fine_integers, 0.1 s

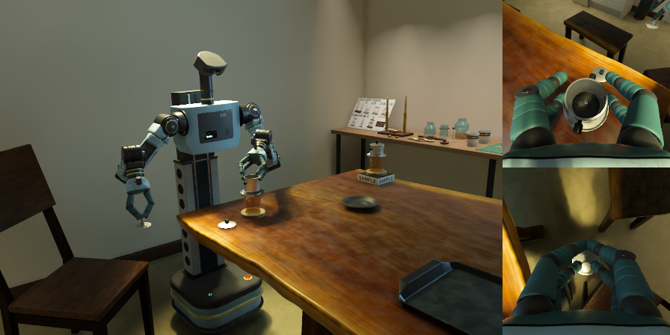R 430 -538 117, 38 -10 -92, -26 -97 0, 0, tips 19 -4 130, 19 6 130, -19 13 131, -19 -14 131. L 470 -77 178, 44 -70 -56, -84 -54 0, 51, tips 19 34 131, 19 -34 131, -19 -37 131, -19 37 131. Base. Camera 1710 -1025 609, -77 59 -25, 62 79 -5
43010,-53751,11694,30063,-3912,6084,0,1860,-414,12951,1857,566,12989,-1857,1326,13093,-1857,-1380,13083,46957,-7699,17765,21318,-11725,11342,5138,1856,3404,13095,1857,-3354,13119,-1857,-3677,13125,-1857,3703,13120,0,0,0

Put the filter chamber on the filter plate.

43007,-53733,11712,30059,-3911,6085,0,1860,1248,11961,1857,-2121,11202,-1857,-1727,11320,-1857,1678,11294,46972,-7735,17003,21316,-11732,11348,5176,1856,3415,13149,1857,-3385,13122,-1857,-277,12225,-1857,303,12120,9,-4,0
